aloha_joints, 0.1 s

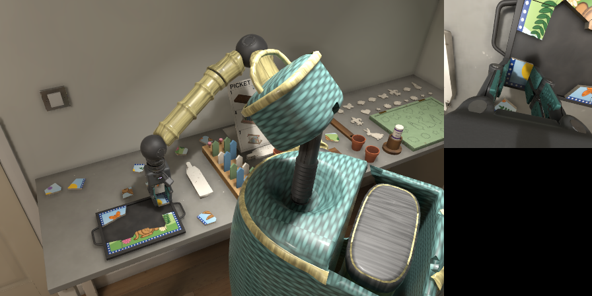R joints 116 44 52 125 95 64 -69, 591 -155 42, 0 0 -100, 60 80 0, 41. Torso joints 639. Base. Camera -81 582 1057, 38 -68 -63, -87 -48 -1
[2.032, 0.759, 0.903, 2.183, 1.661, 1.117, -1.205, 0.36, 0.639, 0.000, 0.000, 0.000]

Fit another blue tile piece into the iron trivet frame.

[2.031, 0.763, 0.900, 2.181, 1.658, 1.115, -1.209, 0.28, 0.639, 0.000, 0.000, 0.000]
